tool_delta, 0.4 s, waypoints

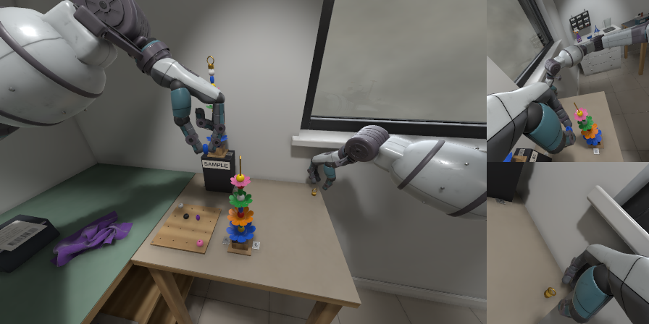R 321 408 542, 13 99 5, -35 0 94, 32, tips 21 32 153, 34 84 154, 9 84 154. L -84 145 329, 3 99 -13, -97 -1 -23, 0, tips 21 -44 153, 24 -72 154, 9 -56 78. Base. Head 10 30. Camera 1269, 0 50 87, 100 0 0

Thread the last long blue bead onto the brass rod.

R500500500500500500499t500500500i500500500m500500500 L533435484500500501500t501488496i502512496m500500500 B500500500
